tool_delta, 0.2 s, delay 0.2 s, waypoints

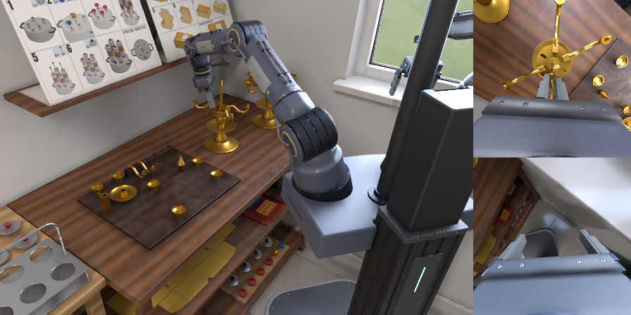R 592 495 1199, -2 97 26, 100 0 8, 110. L -75 621 1333, 24 97 -2, -10 0 -99, 11. Base. Camera 799, 2 54 84, 100 -3 0

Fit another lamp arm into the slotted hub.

R500499500500500500500 L499500504499500501510 B500500500
